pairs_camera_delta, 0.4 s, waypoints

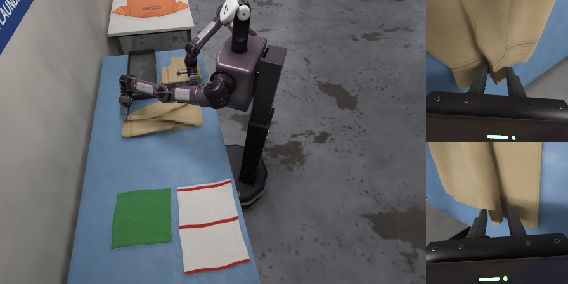R -116 -304 1568, 11 97 23, -13 -22 97, 34. L -518 -152 1453, -8 98 20, 14 21 -97, 32. Base. Camera 1105, 0 -60 -80

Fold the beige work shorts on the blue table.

R: position x=-1 y=-19 z=-6 grip=+6 | L: position x=+2 y=-19 z=-6 rotation rx=+0.2 ry=+0.1 rz=+0.0 grip=+7 | base forward=+0 left=+0 turn_left=+0.0
